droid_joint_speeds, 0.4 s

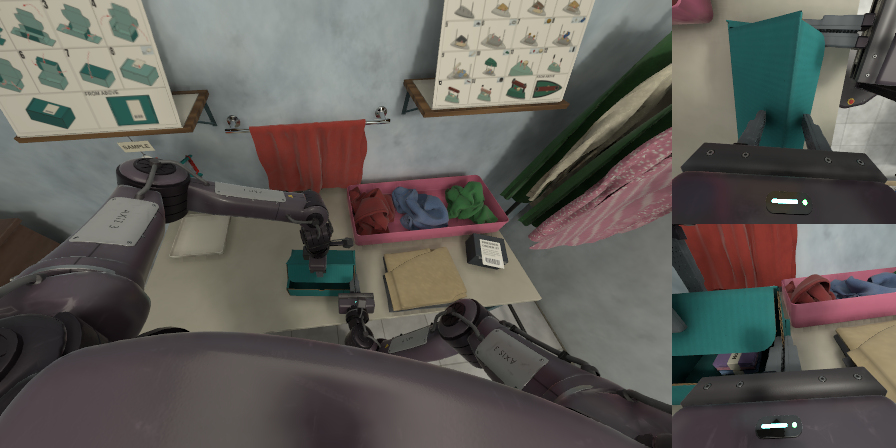R joints 37 2 -147 57 80 -60 70, 424 2 113, 95 17 -26, 18 -98 1, 2. L joints 74 30 -110 93 -62 -17 72, 426 118 169, 3 0 -100, -98 -17 -3, 52. Torso joints 902. Base. Head 10 55. Camera 127 13 862, 56 10 -82, 17 -99 0

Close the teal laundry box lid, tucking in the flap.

[0.00, 0.00, 0.00, 0.00, -0.01, 0.00, 0.00, 1.00, -0.03, 0.03, -0.18, 0.24, 0.29, -0.69, 0.09, 0.63, -0.001, 0.000, 0.000, 0.000, 0.00, 0.00]
